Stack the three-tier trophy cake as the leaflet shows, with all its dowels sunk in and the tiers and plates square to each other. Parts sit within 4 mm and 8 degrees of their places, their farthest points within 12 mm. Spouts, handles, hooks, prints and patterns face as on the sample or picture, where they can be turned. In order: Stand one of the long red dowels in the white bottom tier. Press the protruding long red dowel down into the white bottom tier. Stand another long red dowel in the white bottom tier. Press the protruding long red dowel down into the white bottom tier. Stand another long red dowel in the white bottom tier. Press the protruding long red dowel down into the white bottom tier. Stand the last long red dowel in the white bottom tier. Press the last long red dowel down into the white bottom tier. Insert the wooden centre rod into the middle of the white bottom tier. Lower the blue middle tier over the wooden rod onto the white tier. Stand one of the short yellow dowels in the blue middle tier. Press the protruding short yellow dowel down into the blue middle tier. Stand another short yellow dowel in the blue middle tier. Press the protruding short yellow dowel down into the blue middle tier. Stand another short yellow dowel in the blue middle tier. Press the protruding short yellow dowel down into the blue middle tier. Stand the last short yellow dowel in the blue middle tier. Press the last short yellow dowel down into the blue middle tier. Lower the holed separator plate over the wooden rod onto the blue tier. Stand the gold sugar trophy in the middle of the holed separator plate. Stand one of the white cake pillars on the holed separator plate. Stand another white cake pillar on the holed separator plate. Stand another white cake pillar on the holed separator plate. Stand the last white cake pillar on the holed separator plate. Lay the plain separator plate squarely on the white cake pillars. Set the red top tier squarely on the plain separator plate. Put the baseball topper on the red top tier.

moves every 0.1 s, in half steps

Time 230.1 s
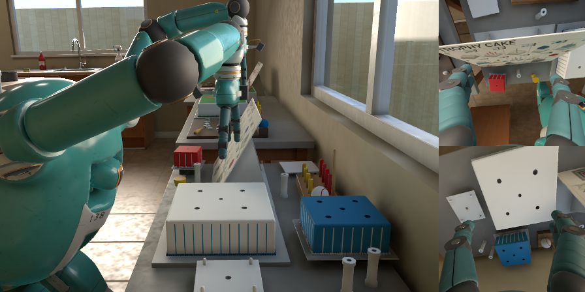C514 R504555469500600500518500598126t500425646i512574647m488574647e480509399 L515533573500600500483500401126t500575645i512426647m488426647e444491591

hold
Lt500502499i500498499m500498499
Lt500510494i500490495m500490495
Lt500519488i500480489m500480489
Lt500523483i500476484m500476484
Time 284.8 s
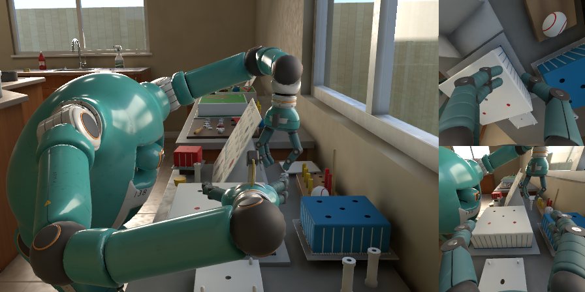C514 R511564423500513599600500500126t500427645i512572646m488571647e441574382 L537575493494600504582507444030t500524646i512477647m488477647e530514564

L576502574498494498500e500502566
L576500572498492498500e499506560
L576500572498492496500e497506554
L576502572498492496500
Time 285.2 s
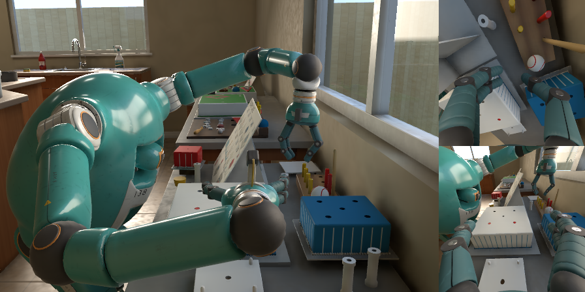C514 R511564423500513599600500500126t500427645i512572646m488571647e441574382 L554575509496600502585504448030t500524646i512477647m488477647e530515578

L576508574498492496500
L574516571498492496500
L570530567498492496500
L567540563500492496500
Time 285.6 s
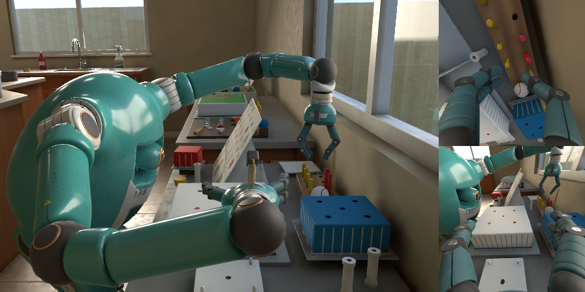C514 R511564423500513599600500500126t500427645i512572646m488571647e441574382 L571580524499600500589501454030t500524646i512477647m488477647e530519587

L558544555500494498500
L545540544498494498500
L533528530
L520516519500498498500
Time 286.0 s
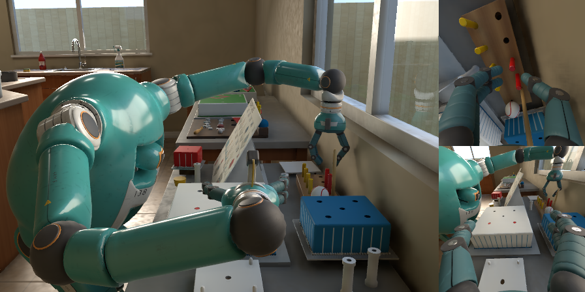C514 R511564423500513599600500500126t500427645i512572646m488571647e441574382 L580587533500600499590500457030t500524646i512477647m488477647e530524590

L509508509
hold
hold
hold
L500510496t500495500i500506500m500505500
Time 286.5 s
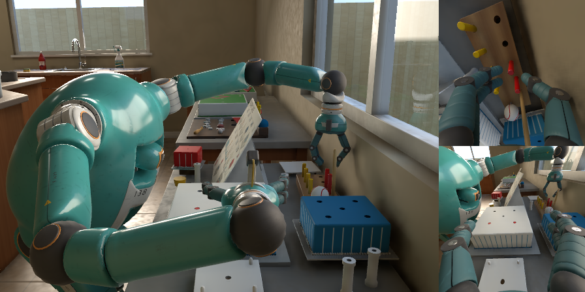C514 R511564423500513599600500500126t500427645i512572646m488571647e441574382 L581588534500600500590500457030t500524646i512477647m488477647e530525590

L502520496500500498500
L502528496t500495500i500506500m500506500
L502530498t500495500i500506500m500506500
L500526500500498500500t500495500i500506500m500506500e500502498
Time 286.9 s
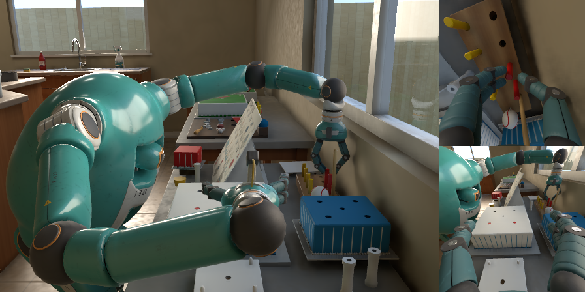C514 R511564423500513599600500500126t500427645i512572646m488571647e441574382 L581594533501600500590499457017t500518646i512484647m488484647e531527589

L500520500t500495500i500506500m500506500e500502500
Lt500495500i500506500m500506500e500502500
Lt500495500i500506500m500506500
Lt500495500i500506500m500506500
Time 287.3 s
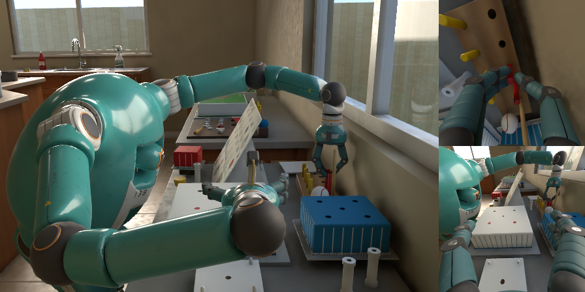C514 R511564423500513599600500500126t500427645i512572646m488571647e441574382 L581596533501600500591499458005t500512646i512491647m488490647e531527589

L500500500t500495500i500506500m500506500
Lt500498499i500503499m500502499
Lt500494497i500504497m500504497
Lt500492495i500506496m500506496
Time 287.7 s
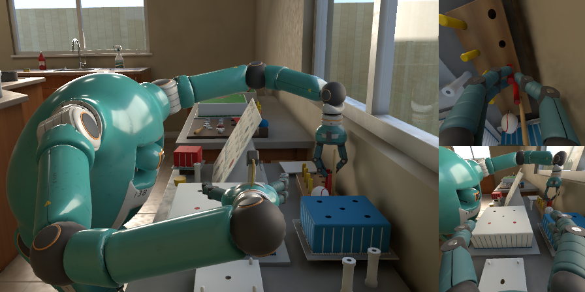C514 R511564423500513599600500500126t500427645i512572646m488571647e441574382 L581596533501600500591499458002t500511646i512493647m488492647e531527589

L500498500t500491496
L500484500i500507497m500507497
L500468500
L500454500
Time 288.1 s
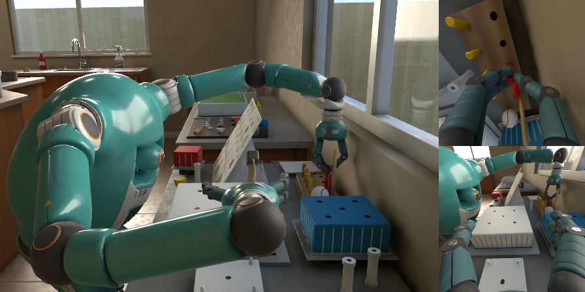C514 R511564423500513599600500500126t500427645i512572646m488571647e441574382 L581591533501600500591499458000t500510645i512494646m488492646e531526589

L494444497500502500500i500506498
L478434483500504500500
L458430465500508500500
L438442448500512500500
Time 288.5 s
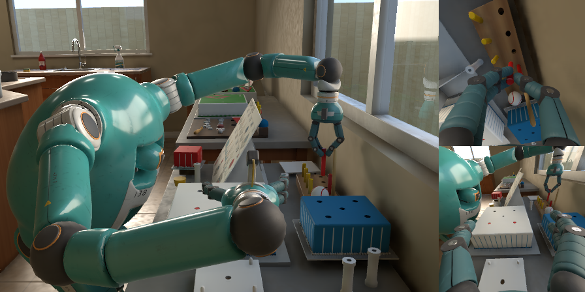C514 R511564423500513599600500500126t500427645i512572646m488571647e441574382 L575577528501600500589499454000t500510645i512494646m488492646e529520589

L425460438500512502500
L419470434500514502500
L417472434500514500500e497472473
L417470436500514500500
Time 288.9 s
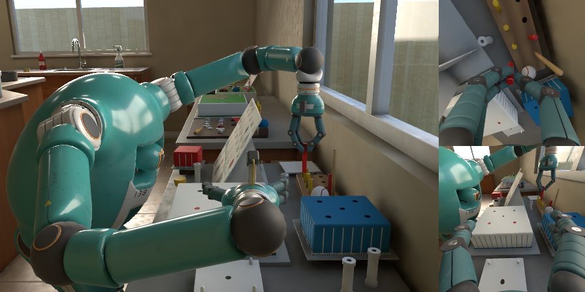C514 R511564423500513599600500500126t500427645i512572646m488571647e441574382 L557570513501600500583499445000t500510645i512494646m488492646e528514585

L417470436500514502500
L419472434500514502500
L419470434500514500500
L417472436500514500500
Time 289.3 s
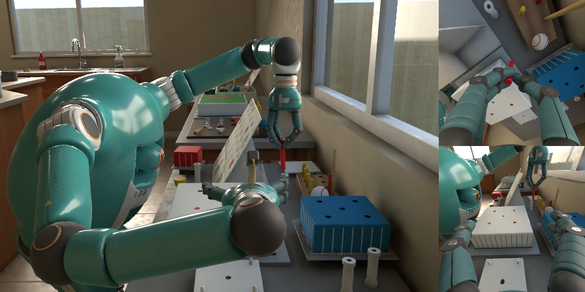C514 R511564423500513599600500500126t500427645i512572646m488571647e441574382 L538563499501600500577499436000t500508644i512497645m488492646e528509576

L413474437500514502500
L410484443500514502500e490476446
L406492448500516500500e488476450
L402502460500516500500e491484459
